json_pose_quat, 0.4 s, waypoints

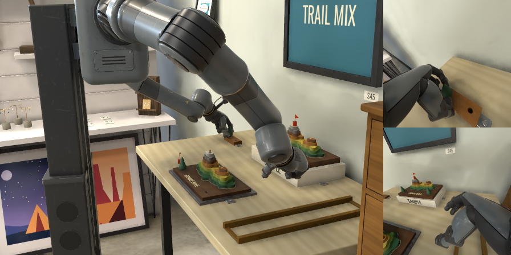R 461 -165 120, -16 65 -74, 97 24 0, 64, tips 17 6 124, 27 87 125, 6 87 125, -13 41 66. L 459 517 17, 38 -21 -90, -34 -94 7, 10, tips 17 -27 107, 25 -63 109, 6 -44 72, -13 -40 64. Base. Camera 111 -1261 566, 10 96 -27, 99 -11 -3
{"right": {"position": [0.461, -0.165, 0.120], "rotation": [0.284, -0.575, -0.735, -0.222], "gripper": 0.064, "thumb": [0.017, 0.006, 0.124], "index": [0.027, 0.087, 0.125], "middle": [0.006, 0.087, 0.125], "ring": [-0.013, 0.041, 0.066]}, "left": {"position": [0.459, 0.517, 0.017], "rotation": [0.072, 0.961, -0.161, 0.212], "gripper": 0.010, "thumb": [0.017, -0.027, 0.107], "index": [0.025, -0.063, 0.109], "middle": [0.006, -0.044, 0.072], "ring": [-0.013, -0.040, 0.064]}, "base": [0.000, 0.000, 0.000]}

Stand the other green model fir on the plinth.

{"right": {"rotation": [0.283, -0.574, -0.735, -0.223], "thumb": [0.017, 0.007, 0.124], "index": [0.028, 0.086, 0.125], "middle": [0.006, 0.087, 0.124]}, "left": {"position": [0.459, 0.516, 0.031], "gripper": 0.000, "thumb": [0.018, -0.033, 0.105], "index": [0.024, -0.055, 0.106], "middle": [0.006, -0.044, 0.068], "ring": [-0.013, -0.040, 0.059]}}
